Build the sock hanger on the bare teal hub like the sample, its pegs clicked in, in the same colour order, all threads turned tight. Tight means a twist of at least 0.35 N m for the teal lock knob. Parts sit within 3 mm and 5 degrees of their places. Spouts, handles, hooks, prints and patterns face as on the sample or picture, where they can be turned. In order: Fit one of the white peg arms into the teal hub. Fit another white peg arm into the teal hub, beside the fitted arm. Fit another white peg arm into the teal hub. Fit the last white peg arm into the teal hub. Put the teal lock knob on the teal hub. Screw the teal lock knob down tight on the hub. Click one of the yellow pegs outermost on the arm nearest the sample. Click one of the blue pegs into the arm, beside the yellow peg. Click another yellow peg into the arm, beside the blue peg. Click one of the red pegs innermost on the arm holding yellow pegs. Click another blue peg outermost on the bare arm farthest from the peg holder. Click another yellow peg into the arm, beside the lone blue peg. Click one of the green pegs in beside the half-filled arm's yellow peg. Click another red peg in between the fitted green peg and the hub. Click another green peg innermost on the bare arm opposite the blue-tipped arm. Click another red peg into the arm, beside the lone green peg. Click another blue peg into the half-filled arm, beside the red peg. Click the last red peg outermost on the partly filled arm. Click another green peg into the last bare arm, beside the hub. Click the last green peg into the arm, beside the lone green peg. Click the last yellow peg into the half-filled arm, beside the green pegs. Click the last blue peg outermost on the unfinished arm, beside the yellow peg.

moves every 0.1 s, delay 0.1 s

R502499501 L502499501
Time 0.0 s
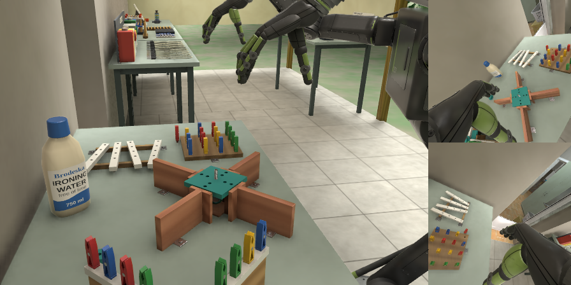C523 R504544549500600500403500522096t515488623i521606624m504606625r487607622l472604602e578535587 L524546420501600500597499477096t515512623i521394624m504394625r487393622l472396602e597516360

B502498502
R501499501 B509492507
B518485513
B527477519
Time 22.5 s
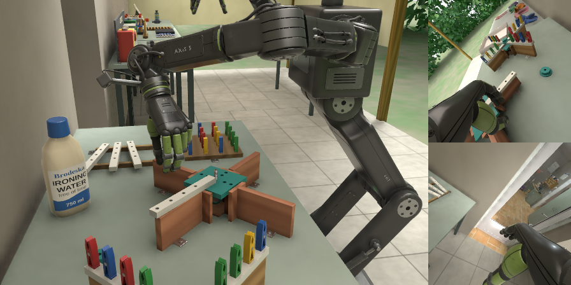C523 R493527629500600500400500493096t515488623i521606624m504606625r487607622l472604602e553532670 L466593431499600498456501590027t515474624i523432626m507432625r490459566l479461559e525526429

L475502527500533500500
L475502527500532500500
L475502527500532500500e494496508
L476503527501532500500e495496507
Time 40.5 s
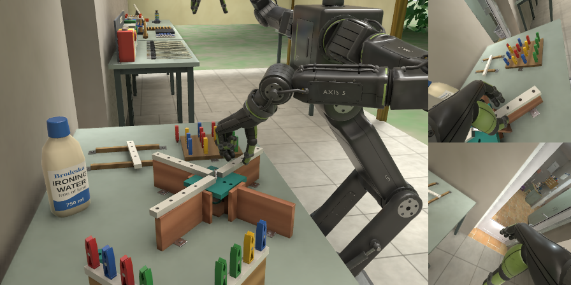C523 R493527629500600500400500493096t515488623i521606624m504606625r487607622l472604602e553532670 L508598450502600504578500438028t515475624i524432626m506432625r490459563l478460556e595545406

L456498527499484500500r500500502
L450506531499478500500l501500502
L449508533499476501500r500501501e431487508
L449508534500475502500e428498517
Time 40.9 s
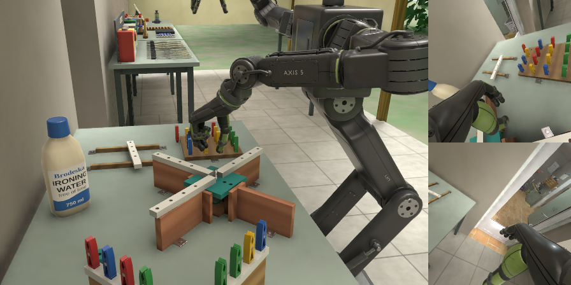C523 R493527629500600500400500493096t515488623i521606624m504606625r487607622l472604602e553532670 L488598463503600502591499459028t515475624i524432626m506432625r490459566l479460559e564534406

L447509536500473502500l500501501
L444508537499472502500
L444509536499472501500
L444509535499473501500e434505552
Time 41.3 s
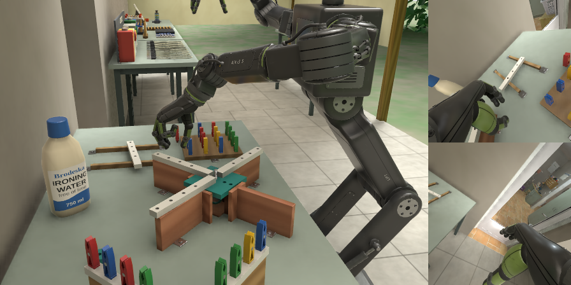C523 R493527629500600500400500493096t515488623i521606624m504606625r487607622l472604602e554532670 L464602478501600502600499498028t515475624i524432626m506432625r490460566l478461560e532535421

R502499500 L449508532499476501500e444505555
L457508527499481501500e457507551
L469511519499490501500
L480512511
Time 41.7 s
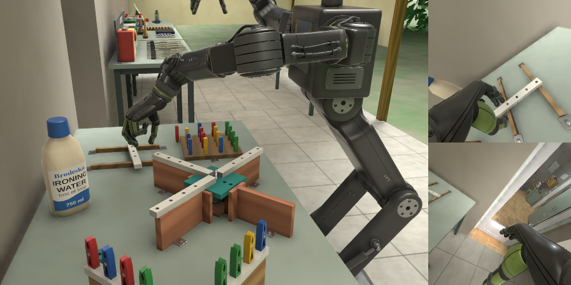C523 R493527629500600500400500493096t515488623i521606624m504606625r487607622l472604602e553532670 L443606493500600500596500529028t515475624i524432626m506432625r490460566l478461560e513538442

L491508503500499500500
hold
hold
hold
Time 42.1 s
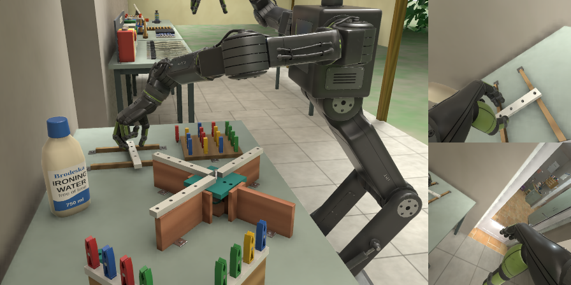C523 R493527629500600500400500493096t515488623i521606624m504606625r487607622l472604602e553532670 L439609494501600500595499530028t515475624i524432626m506432625r490460566l478461560e512540445

hold
hold
hold
hold
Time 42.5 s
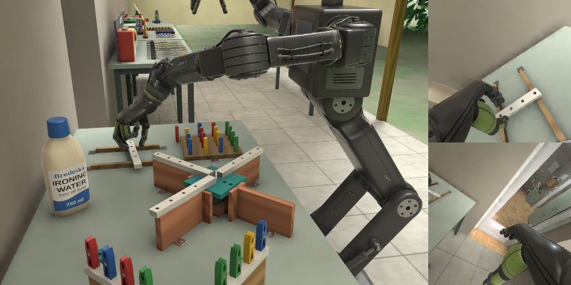C523 R493527629500600500400500493096t515488623i521606624m504606625r487607622l472604602e553532670 L439609494500600500595500530028t515475624i524432626m506432625r490460566l478461560e512540445

L502507499
L502515499500501500500
L501516499
L501512499t500495500i500506499m500504500
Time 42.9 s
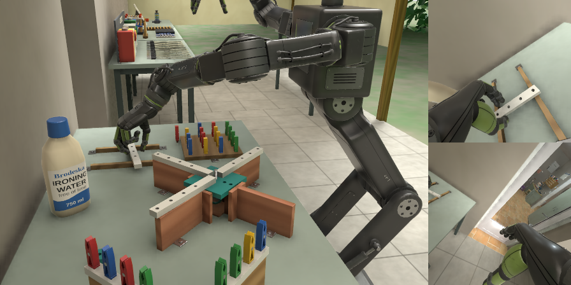C523 R493527629500600500400500493096t515488623i521606624m504606625r487607622l472604602e553532670 L439614494501600500596499529028t515475624i524432626m506432625r490460566l478461560e512543445

L501507499
Lt500495500i500506500m500505500
Lt500496500i500504500m500505500
Lt500501500i500499500m500505500
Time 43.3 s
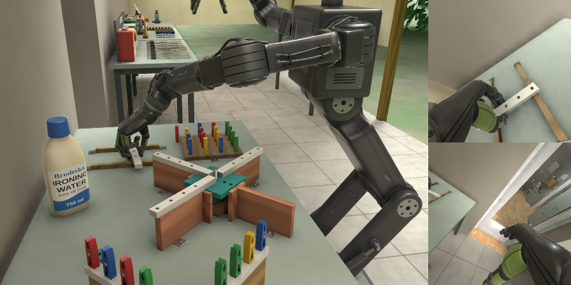C523 R493527629500600500400500493096t515488623i521606624m504606625r487607622l472604602e553532670 L439616494500600500596500529018t515470625i524438626m506438625r490460566l478461560e511544446

Lt500498499i500502499m500500499
Lt501491498i499504499m500502499r500500499l501500498
Lt501485496i499507499m500504498r500500497
L501496500t501485496i499507498m500506498l501499497
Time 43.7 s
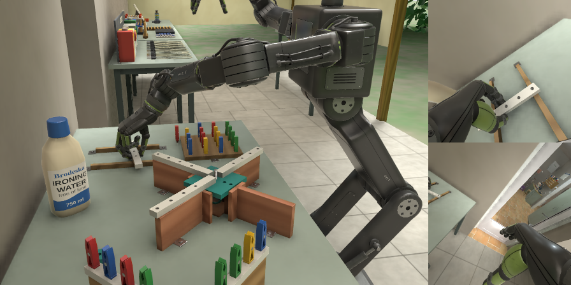C523 R493527629500600500400500493096t515488623i521606624m504606625r487607622l472604602e553532670 L439616494500600500596500529016t515469624i524438625m506438625r490460565l479461558e511544446

L501485500i499508498r500500497
L503473497m500507497r500500497l501500497
Re500500500 L511463489500504501500t502486496r500500497l500500498e511478482
L520460481500511501500r500500497l500500498e521475469
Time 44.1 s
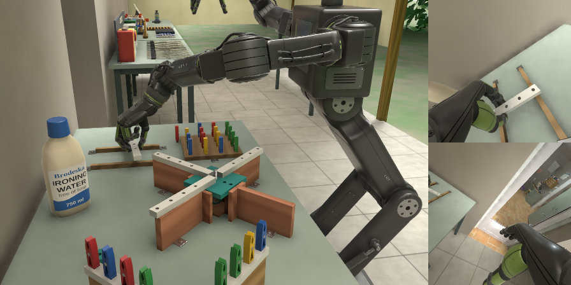C523 R493527629500600500400500493096t515488623i521606624m504606625r487607622l472604602e553532670 L441607493500600500596500527015t515469624i524439626m507438625r490460561l479461555e514538442

L525463475500521500500r500499497l500500498
L526470473500530499500
L527476472500533499500r500499498l500499498
L529481471500534500500
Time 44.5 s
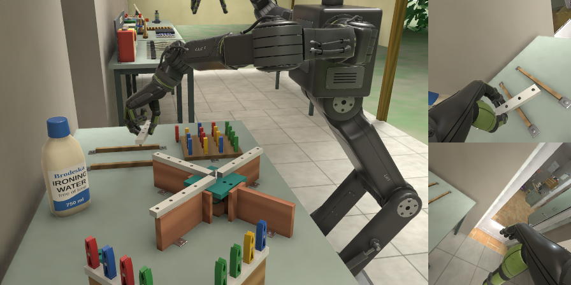C523 R493527629500600500400500493096t515488623i521606624m504606625r487607622l472604602e554532670 L452593481500600500599500487015t515469624i524439626m507438625r490459558l478460553e530532424

L530489470500534500500
L531495469500533499500r500499499l500499499
L531498468500532499500
L531498468500532500500
